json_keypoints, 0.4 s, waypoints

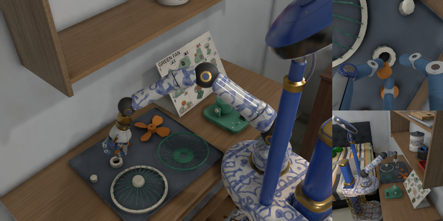R 491 472 82, 12 28 -95, 98 10 15, 32, tips 0 -16 146, 26 15 146, -21 15 148. Base. Camera -500 849 1190, 64 -41 -65, -58 -82 -4
{"arm": {"points": [477.2, 438.5, 196.1, 465.4, 469.6, 77.9, 516.7, 474.7, 85.6], "thumb": [0.0, -16.0, 146.4], "index": [26.3, 15.3, 146.5], "middle": [-20.7, 15.4, 148.3]}, "base": [0.0, 0.0, 0.000]}

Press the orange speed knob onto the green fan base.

{"arm": {"points": [471.8, 371.4, 159.0, 465.9, 402.5, 41.7, 503.0, 406.3, 46.9], "thumb": [0.0, -10.9, 144.2], "index": [26.0, 14.9, 145.8], "middle": [-16.1, 9.5, 146.2]}, "base": [0.0, 0.1, 0.000]}
